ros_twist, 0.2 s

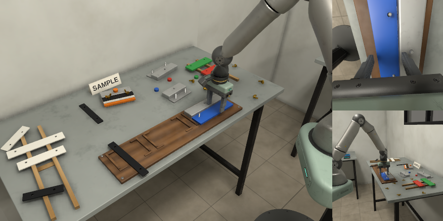R 445 -178 49, 1 0 -100, 77 -64 0, 59. Camera 481 813 768, 13 -78 -61, -99 -17 0

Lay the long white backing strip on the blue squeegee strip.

twist: {linear: {x: 0.004, y: 0.006, z: 0.015}, angular: {x: 0.00, y: 0.00, z: 0.00}}
gripper: {position: 0.059}
